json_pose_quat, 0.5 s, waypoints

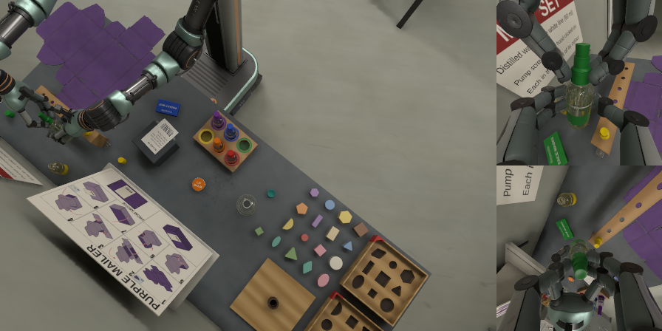R 694 20 264, 10 40 -91, -73 -60 -34, 18, tips 0 -19 145, 12 18 146, -12 13 145. L 696 42 222, 53 -65 -54, -85 -44 -30, 31, tips 0 24 145, 12 -24 146, -12 -24 146. Base. Camera 560 700 1303, -13 -10 -99, -63 78 0
{"right": {"position": [0.694, 0.020, 0.264], "rotation": [0.210, -0.892, 0.397, 0.038], "gripper": 0.018, "thumb": [0.000, -0.019, 0.145], "index": [0.012, 0.018, 0.146], "middle": [-0.012, 0.013, 0.145]}, "left": {"position": [0.696, 0.042, 0.222], "rotation": [0.125, 0.711, -0.516, 0.462], "gripper": 0.031, "thumb": [0.000, 0.024, 0.145], "index": [0.012, -0.024, 0.146], "middle": [-0.012, -0.024, 0.146]}, "base": [0.000, 0.000, 0.000]}

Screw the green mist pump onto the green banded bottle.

{"right": {"position": [0.692, 0.019, 0.263], "rotation": [0.206, -0.976, -0.046, -0.062], "gripper": 0.031, "thumb": [0.000, -0.025, 0.145], "index": [0.012, 0.023, 0.147], "middle": [-0.012, 0.024, 0.146]}, "left": {"rotation": [0.126, 0.711, -0.516, 0.462], "gripper": 0.015, "thumb": [0.000, -0.007, 0.131], "index": [0.012, -0.001, 0.138], "middle": [-0.012, 0.000, 0.138]}, "base": [0.000, 0.000, 0.001]}
